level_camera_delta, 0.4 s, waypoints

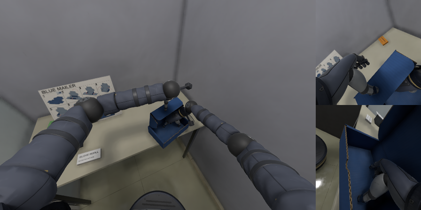R 93 689 444, -1 100 4, -100 -1 -5, 65, tips 16 -9 122, 15 100 126, 6 44 74, -10 40 66, -21 39 60. L 23 473 464, -2 100 5, 38 5 -92, 75, tips 16 1 124, 21 -88 125, 4 -89 125, -13 -89 121, -28 -91 108. Base. Camera 703, 0 73 69, 100 0 0

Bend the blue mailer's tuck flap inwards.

R503507500499499499485t502501501i500494501m500500501r500500500l500500500 L492518508494493498480t499490500i500500500m500500500r500500500l500500500 B501500500
